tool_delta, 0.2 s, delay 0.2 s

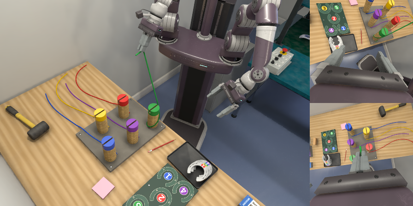R -23 666 912, -38 84 -39, -71 1 70, 4. L 311 802 705, -61 79 -8, -30 -14 94, 94. Base. Camera 1941, 4 75 66, 100 -5 0

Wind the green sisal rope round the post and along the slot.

R498499501500500500496 L500500500500500500500 B500500500
